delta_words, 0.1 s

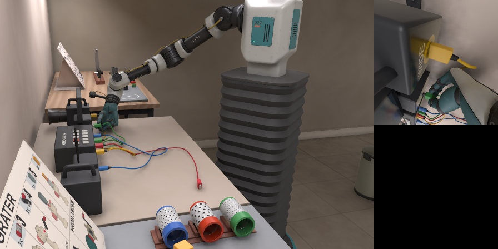R -349 463 1333, -10 5 -99, 3 100 5, 6, tips 15 28 125, 24 49 125, 8 49 127, -10 43 56, -22 42 51. Base. Camera 503, 1 32 95, 100 -4 0

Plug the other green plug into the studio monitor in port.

R left 5 near 3 tipaway 0 close 6t502523493i497492496m497490494r500500500l500500500 B500500500
